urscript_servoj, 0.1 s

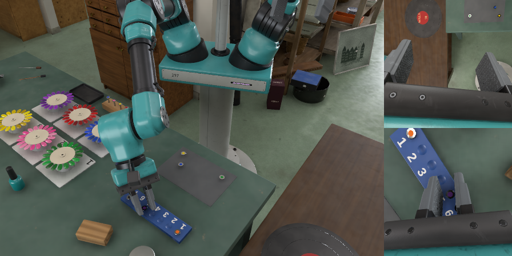R joints -13 68 55 -2 31 148, 880 -21 33, 43 39 -81, 67 -75 0, 20. L joints -16 6 108 -31 37 172, 588 252 402, 59 -13 -80, -53 -81 -26, 94. Camera 1280 195 644, -74 -19 -65, -24 97 0
servoj([-0.2351, 1.1821, 0.9560, -0.0317, 0.5472, 2.5907]) # right
rq_move(200) # right
servoj([-0.2799, 0.1010, 1.8862, -0.5466, 0.6413, 3.0047]) # left
rq_move(0) # left

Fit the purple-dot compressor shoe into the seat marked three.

servoj([-0.2343, 1.1824, 0.9593, -0.0313, 0.5432, 2.5898]) # right
